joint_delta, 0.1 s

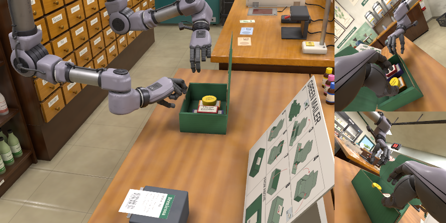R joints -15 -3 101 80 -51 -89, 403 -39 945, 45 55 -71, 45 55 71, 45, tips 15 17 124, 23 77 126, 5 77 125, -11 40 66, -27 37 60. L joints 5 3 105 52 -94 -71, 431 132 987, 7 -22 -97, -14 96 -23, 44, tips 15 -17 124, 23 -77 125, 5 -76 125, -11 -40 66, -27 -38 60. Torso joints 641. Base. Camera 739 -1061 1504, -30 82 -49, 95 31 -6

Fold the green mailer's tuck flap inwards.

R516509437547509440501t500500500i500500500m500500500r500500500l500500500 L479548572561566674493t500498500i500502500m500502500r500500501l500500499 B500500500
